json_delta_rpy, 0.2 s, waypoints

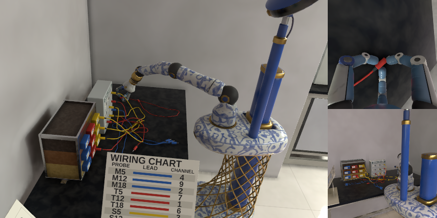R 630 -480 7, 50 -10 -86, 27 -93 27, 22, tips 0 -18 133, 16 9 133, -17 10 133. Base. Camera 677 1334 990, -17 -85 -50, -99 15 7

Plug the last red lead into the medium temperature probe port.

{"arm": {"position": {"x": -0.2, "y": -1.6, "z": -5.0}, "rotation": {"roll": -0.1, "pitch": 0.1, "yaw": 0.0}, "grip": 0.09, "thumb": {"thumb_x": 0.0, "thumb_y": 3.2, "thumb_z": 0.4}, "index": {"index_x": -3.7, "index_y": -2.5, "index_z": 0.0}, "middle": {"middle_x": 5.1, "middle_y": -3.0, "middle_z": 0.0}}}
